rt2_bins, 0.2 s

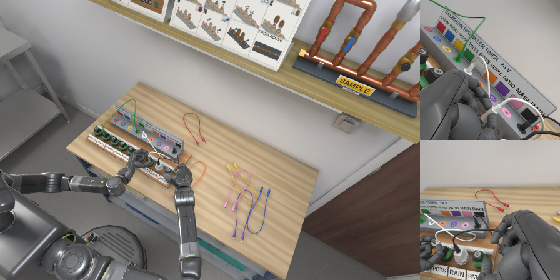R 464 -236 1046, 6 69 -72, 100 -8 0, 13, tips 17 27 107, 18 67 108, 7 43 74, -10 40 66, -22 39 60. L 522 -65 949, 81 -53 -24, -56 -82 -7, 1, tips 19 -34 107, 19 -55 108, 6 -45 63, -10 -43 55, -22 -42 51. Base. Camera 79 -529 2035, 53 20 -83, 49 -87 10

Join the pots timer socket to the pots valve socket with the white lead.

0 128 128 128 128 128 128 219 128 128 128 128 128 128 128 128 128 128 128 128 128 128 128 129 128 132 131 134 130 255 130 136 131 126 119 134 128 128 128 128 128 128 128 128 128 128 128 128
